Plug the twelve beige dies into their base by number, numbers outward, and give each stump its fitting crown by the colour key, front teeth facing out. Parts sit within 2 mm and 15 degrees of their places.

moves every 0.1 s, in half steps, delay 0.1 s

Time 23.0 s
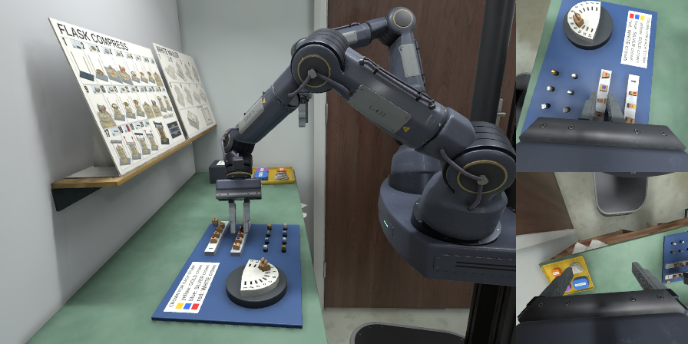C516 R538534502500600500478500403110e615460510 L486588412499587450400500501020e531492395

hold
hold
L502498500
hold
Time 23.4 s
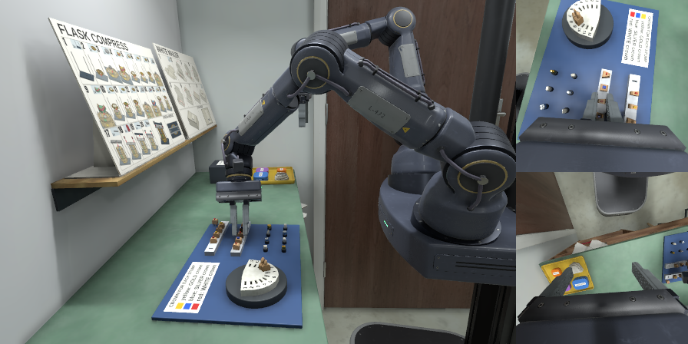C516 R538534502500600500478500403110e615460510 L486589412499587450400500501015e531493395

L502496500
L502486500
L502474500
L502460500
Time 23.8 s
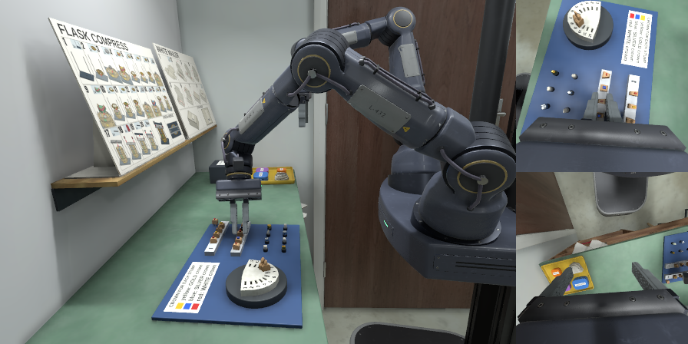C516 R538534502500600500478500403110e615460510 L486587412499587450400500501014e531492395

L502452498
L502454492500510500500
L505464484500524500500e518474473
L508470469500546500500e527462454
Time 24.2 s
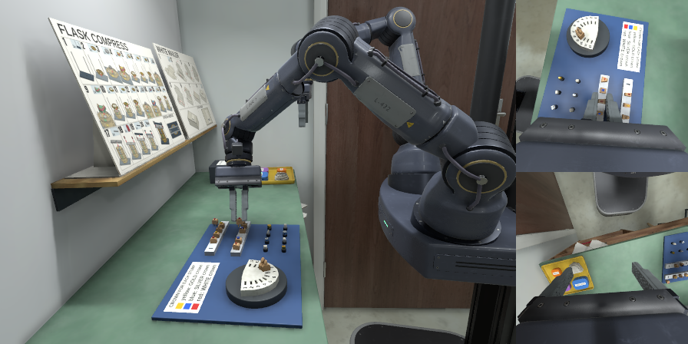C516 R538534502500600500478500403110e615460510 L486578411497587451400500506014e534488393

L510476457500564500500
L511482447500580500500
L513486443500590500500
L515488443500592500500
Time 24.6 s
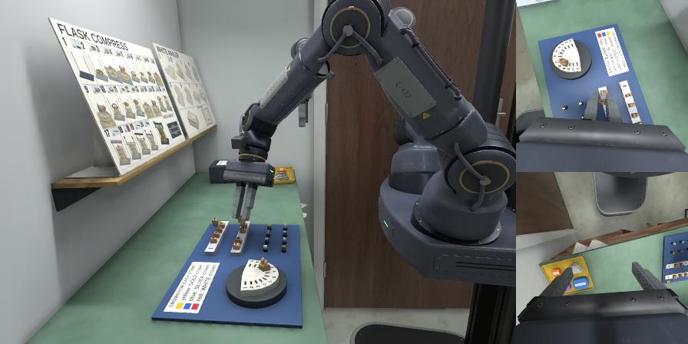C516 R538534502500600500478500403110e615460510 L488574402474587458415500553014e543478381

L517490445500592500500
L517494447500592500500
L517496449500590500500
L517498455500580500500
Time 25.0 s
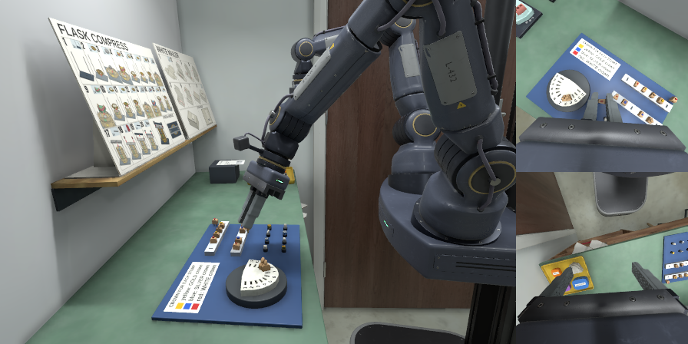C516 R538534502500600500478500403110e614461510 L491572391453587483467500594014e558469364

L514498465502564500500e551494449
L512498469502558500500e539504448
L511498473500550500500e531510450
L509500477500538500500e520512459
